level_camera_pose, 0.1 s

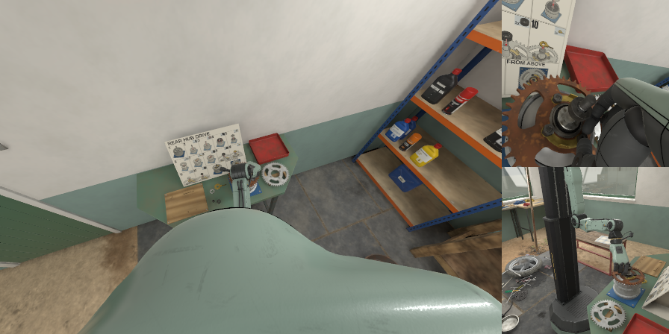R -13 851 462, -4 100 -8, 46 9 89, 1, tips 22 41 129, 25 68 131, 8 54 76, -13 51 68. Base. Head -14 58. Camera 992, 0 84 53, 100 0 0
R497713365496600492546509589001t500500500i500500500m500500500r500500500 B500500500 E500500

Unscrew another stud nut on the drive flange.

R497712365495600493552509585001t500499500i500501500m500500501r500498501
